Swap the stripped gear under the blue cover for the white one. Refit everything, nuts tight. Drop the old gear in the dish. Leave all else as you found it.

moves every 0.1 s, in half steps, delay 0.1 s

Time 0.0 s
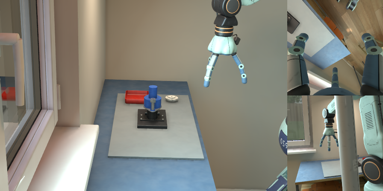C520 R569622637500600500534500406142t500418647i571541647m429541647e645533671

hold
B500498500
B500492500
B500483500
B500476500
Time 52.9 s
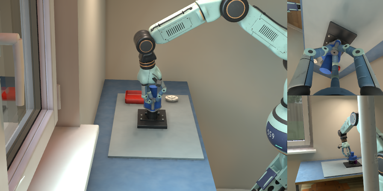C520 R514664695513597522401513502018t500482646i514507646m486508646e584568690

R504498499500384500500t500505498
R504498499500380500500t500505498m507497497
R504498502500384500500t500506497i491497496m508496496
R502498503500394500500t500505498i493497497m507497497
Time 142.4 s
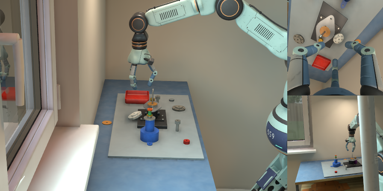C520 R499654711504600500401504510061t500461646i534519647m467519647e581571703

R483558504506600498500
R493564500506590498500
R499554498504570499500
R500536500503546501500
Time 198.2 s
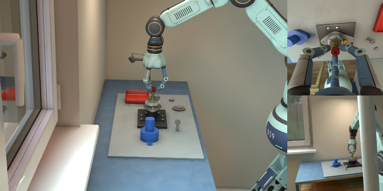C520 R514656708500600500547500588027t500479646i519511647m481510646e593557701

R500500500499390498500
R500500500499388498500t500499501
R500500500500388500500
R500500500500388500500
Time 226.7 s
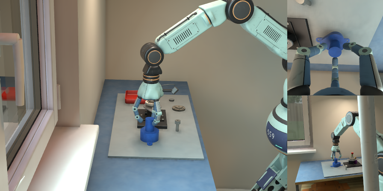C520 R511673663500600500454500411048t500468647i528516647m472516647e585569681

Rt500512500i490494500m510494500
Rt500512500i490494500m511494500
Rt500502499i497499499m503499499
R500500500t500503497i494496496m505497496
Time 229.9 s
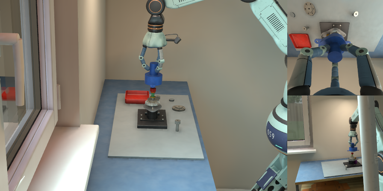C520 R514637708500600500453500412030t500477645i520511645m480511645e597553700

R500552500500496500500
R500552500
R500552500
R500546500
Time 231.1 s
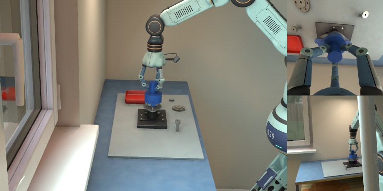C520 R514655708500600500457500410030t500477646i521511646m480511645e593557701

hold
R500504500
R500508500
R499510498
R499510498
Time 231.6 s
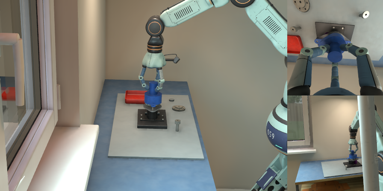C520 R514657708500600500457500410030t500477646i521511646m480511645e592558701

R500510500
R502510499
R502508499
R500502500
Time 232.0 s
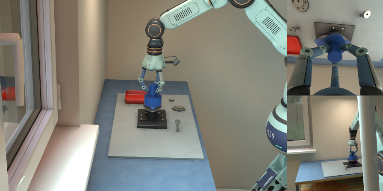C520 R514658708500600500457500410030t500477646i521511646m480510645e592558701

hold
hold
hold
R500508500
R500514500
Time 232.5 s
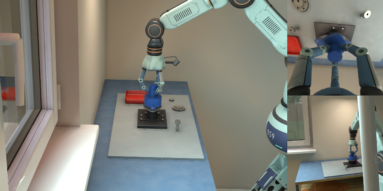C520 R514659708500600500457500410030t500477646i521511646m480510645e592558701

R500510500
hold
hold
R502502499500498500500t500506498i493495497m506497498
Rt500501500i499500500m501500500
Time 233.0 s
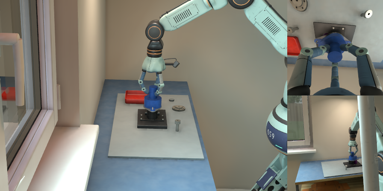C520 R514660708500600500457500410030t500477646i520511646m480510645e591559701

Rt500498500i502501500m498501500
R500496500t500496500i504502500m497502500
R500470500
R502446499
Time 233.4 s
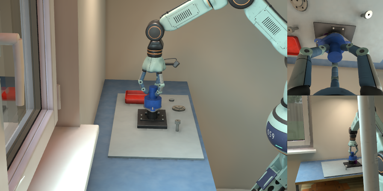C520 R514660708500600500457500410035t500474646i522512646m478512646e591559701

R511448491498502501500t500498500i502501500m498502500
R522468478500504500500t500503501i498499501m502500501
R540498459500508500500t500502499i496499499m504499499
R557524441500508500500t500503501i497499501m502499501
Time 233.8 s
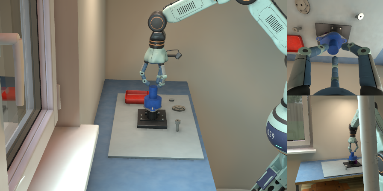C520 R518651705500600500455500411038t500473646i524513646m477513646e598552698

R566540433500508500500t500504499i495498498m505497498
R569550430500510500500t500501501i500500501m500500501
R565558435499510498500
R556562444499508498500m498501501
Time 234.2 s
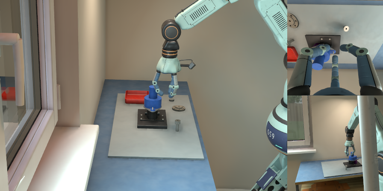C520 R532660690499600500449500414031t500476646i521512646m480512646e604548693

R538554463499506498500
R520544480500504500500
R507524493
hold
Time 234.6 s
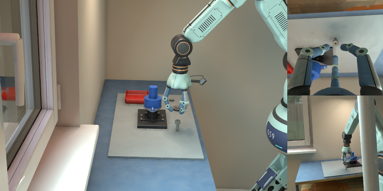C520 R539671683500600501446500416034t500475647i522513647m479512647e603550690

R500500500
R500500500
R500504500
R501516502
R501532502
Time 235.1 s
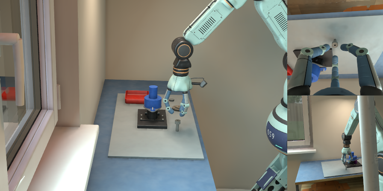C520 R539672683500600500446500416034t500475647i522513647m479512647e602550690

R500540500
R500538500
R500530500
R500520500t500507500i495497500m505497500
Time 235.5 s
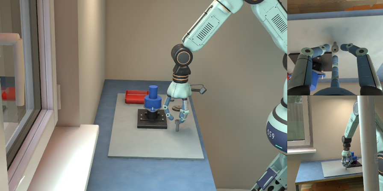C520 R539680683500600500446500416034t500475647i522513647m479512647e598554690

Rt500502499i498499499m502499499
R500504500t500506498i493496497m507496497
Rt500505500i496497500m504498500
Rt500503501i498498501m502499501
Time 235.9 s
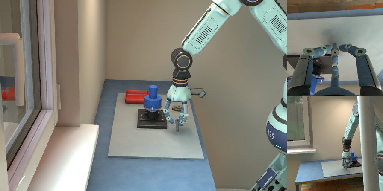C520 R539682683500600500446500416026t500479646i518511646m482510646e597554689

Rt500503501i498499502m501499502
Rt500499500i496498500m503498500
Rt500502499i498499499m502499499
Rt500505498i495497497m506497497
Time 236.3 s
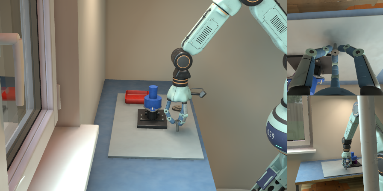C520 R539682683500600500446500416019t500482647i515509647m485509647e597554689

Rt500509496i491495495m509495495
Rt500509496i490494494m510494495
hold
hold
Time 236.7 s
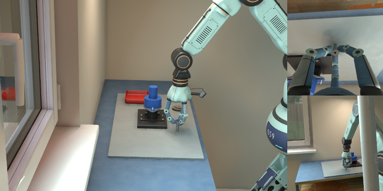C520 R539682683500600500446500416017t500484646i514508646m486508646e597554689

R500490500i491494495
R498478501
R484456508500502500500
R464436519500506500500
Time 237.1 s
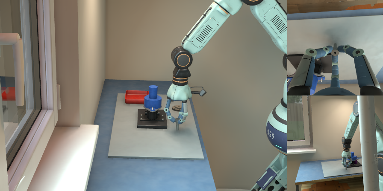C520 R539678683500600500446500416016t500484646i514508646m486508646e599553690

R439428531500510500500
R424436538500512500500
R417446541500512500500
R422456537500510500500
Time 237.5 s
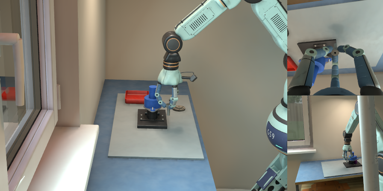C520 R525664690500600500439500420016t500484646i514508646m486508646e597554694

R442476529500508500500
R464494519500506500500
R483500507
hold
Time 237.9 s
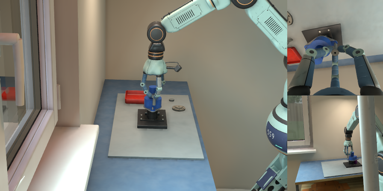C520 R514660696501600500435500424016t500484646i514508646m486508646e592559696

R500500500
hold
hold
R500506500i492493496
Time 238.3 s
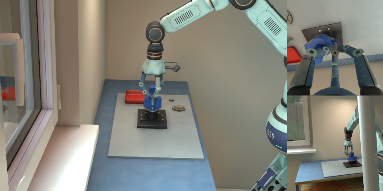C520 R514660696500600500435500424016t500484646i514508646m486508646e592559696

R500514500
R500518500
R500518500
hold
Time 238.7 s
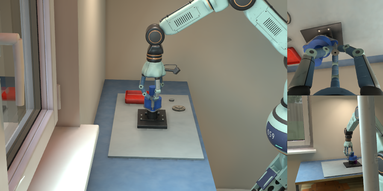C520 R514663696500600500435500424016t500484646i515508646m486508646e590560696

R500504500
hold
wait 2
R500502500
R501506497501506502500
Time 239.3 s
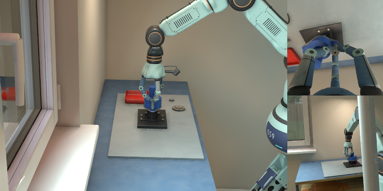C520 R514663696500600500435500424016t500484646i515508646m486508646e590560696

R501506497509530503500
R499502496519556504500i490495495m508494495
R498502494524576501500
R497502495526588500500
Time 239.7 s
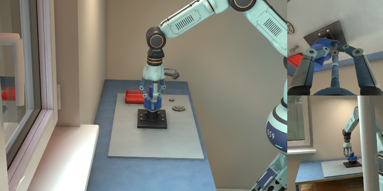C520 R514664696501599512412506453016t500484646i514507646m486508646e590561693

R496502498524598496500
R496502498520596494500t500506497i494497497m506495496
R497502499511560495500t500502499i498499499m502498499
R500500500503516498500t500499500i501501501m500501500
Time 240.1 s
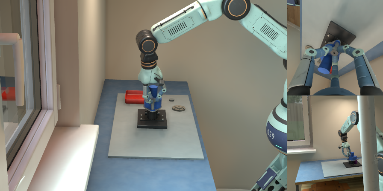C520 R513664695515597520402513513017t500482647i513507645m485507646e583569690

R502500499500456500500t500498500i504502501m498502500
R503498498500408500500t500496500i505502501m497503500
R504498499502388499500i504501500m497502500
R504498499500382500500t500505500i497499501m503498501
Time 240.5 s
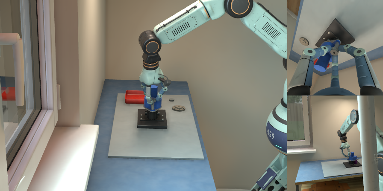C520 R514664695503597526409513461025t500479647i518509646m482510646e588563689

R504500499500382500500t500505500i497499501m503498501
R506498501500394500500t500506500i496499501m504498500
R503498501500432500500t500502499i499499499m502499499
R498500501500482500500t500505497i495496497m506497497
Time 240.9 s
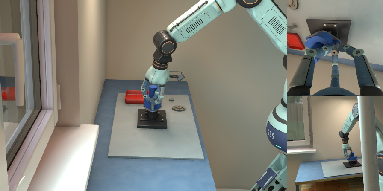C520 R514664695485597521458513410019t500483647i515509647m485509647e596555690

R494500499500544500500t500508495i491494494m510494494
R494500499500592500500t500506497i493495496m507496496
R494500499500614500500t500507497i491496496m506495496
R494498499500616500500t500508496i490497495m507494496
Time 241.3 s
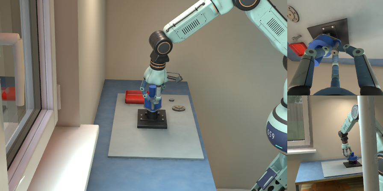C520 R514664695495597525424513436017t500483646i516507646m487508646e592559689

R496498501501618502500t500509496i489496495m508494496
R497498502501608502500t500507497i492497496m506495497
R498498501500568500500t500502499i497499499m502499499
R498498501500518500500t500499500i501500500m499501500
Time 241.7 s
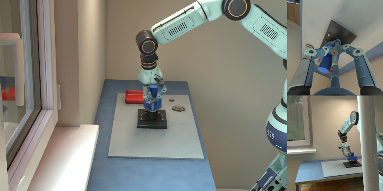C520 R514664695515597521402513513018t500483646i515507646m486508646e583569690

R502500499500456500500t500497500i503501500m497502500
R503500498500408500500t500496500i504502500m496502500
R503498498500386500500
R506498498502384499500t500505500i496500501m503498501
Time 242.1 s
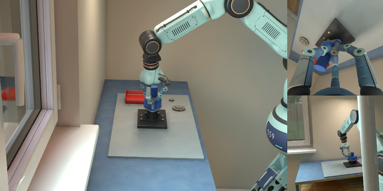C520 R514664695502597525409512460026t500478647i519509646m483510646e589563689

R506500501502384499500t500505500i496499501m503498501
R506500501500392500500t500505500i495499500m504497500
R501500502500432500500t500502499i498499499
R500500500500482500500t500505498i495496497m506497497
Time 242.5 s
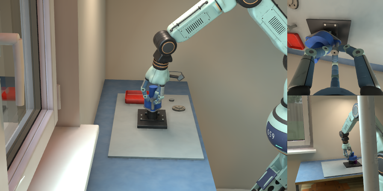C520 R514664696484597521458513410019t500482647i515510647m485508647e596555690

R496500498500544500500t500507496i491493494m511495494
R496500498500592500500t500506497i493495496m509497495
R496500498500612500500m507497496
R496500498500618500500t500507497i492496496m507497496
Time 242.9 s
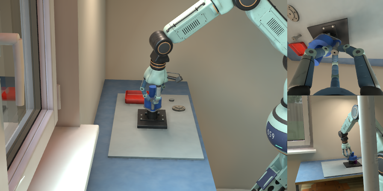C520 R514664696495597525424513436017t500483646i515508646m487508646e593558689

R496500501500616500500t500508497i490496496m508496496
R496498501500608500500t500506498i493496497m507497497
R497498499500568500500t500502499i498499499m502499499
R499500498500518500500t500499500i501500500m499501500
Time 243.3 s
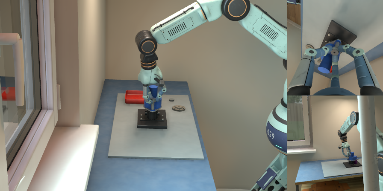C520 R514664696516597521402513513018t500483647i515508646m486508646e583569690

R501500497500456500500t500497500i503502500m497502500
R502498496500408500500t500495500i504502500m497502500
R506498498500386500500m497502500
R507500500500384500500t500506500i496499501m504498501
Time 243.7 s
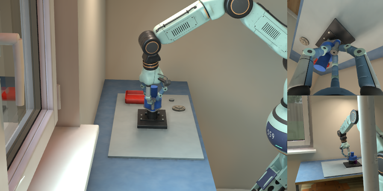C520 R514664695505597526405513470025t500478647i518510646m483510646e586566689

R506500501500384500500t500505500i496499500m504498500
R503500501500392500500t500506500i495498500m505497500
R501498502500432500500t500502499i498499499m503498499
R500498500500482500500t500506497i495495497m506497497
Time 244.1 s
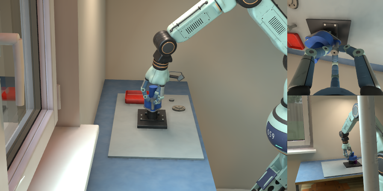C520 R514664695484597521458513410019t500482647i515510647m486508647e596555690

R497500499500544500500t500508495i491492494m510494494
R496500498500592500500t500509496i490492494m511494494
R494500499500612500500m509493494
R496498501500616500500m508493495
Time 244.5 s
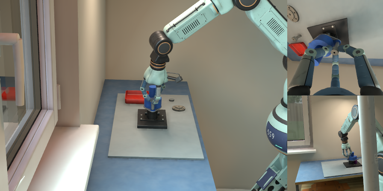C520 R514664695497597526418513444017t500483647i515508646m488508646e590561689

R496498501500618500500t500509496i490495495
R497500499500608500500
R499498498500568500500
R500498500500526500500
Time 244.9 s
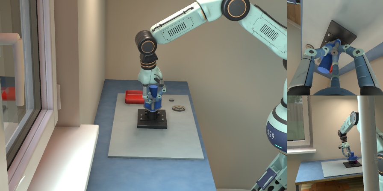C520 R514664696516597521402513513016t500483647i514508646m487508646e583569690

hold
Rt500508496i493495496m506494496
Rt500507497i494495497m505494497
Rt500506497i495495497
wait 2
Rt500503499i497498499m503497499
R501498497500492500500t500501500i500501500m500501500
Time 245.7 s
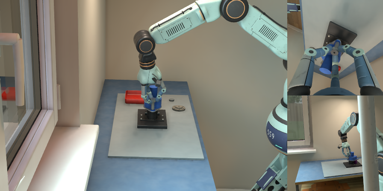C520 R514664696516597521402513515017t500483646i515508646m487508646e583569690

R502498496500452500500t500498500i502501500m498501500
R503500498500408500500t500496500i504502500m497502500
R504500499500388500500t500496500i504502500m496502500
R504500499500384500500t500501500i497498501m503498500
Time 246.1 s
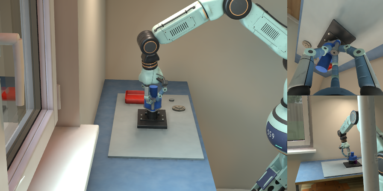C520 R514664695508597525403513481022t500480647i516510646m485509647e586565689

R506500501500384500500t500501500i496498500
R506500501500392500500i496497500
R503498501500430500500t500502499i498498499m502499499
R500498500500482500500t500506498i494496497m506497497
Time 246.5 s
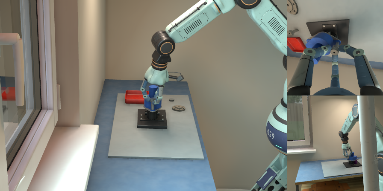C520 R514664695487597522449512415021t500480647i515510647m486508647e595556690

R497500499500544500500t500509496i490494494m510495494
R496500498500592500500t500505498i492495496m508496496
R494500499500614500500
R496500501500618500500t500506498i492496496m508496496
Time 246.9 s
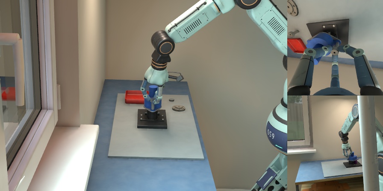C520 R514664695495597525424512436018t500482646i515508646m486507646e590561689

R496500501500618500500t500507497i490496495m509495495
R496500501500608500500t500506497i492497496m507496496
R497500499500566500500t500502499i497499499m502499499
R499498498500518500500t500499500i501500500m499501500
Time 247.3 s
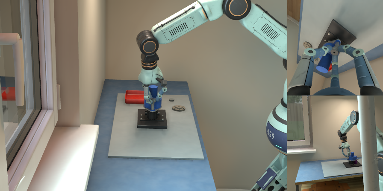C520 R514664696515597521401513510018t500482646i514508646m486507646e583569690

R502498499501456502500t500496500i503501500m498502500
R503500498500408500500t500496500i504502500m497502500
R506500498500386500500t500497500
R506500498500384500500t500504500i496498500m504498500
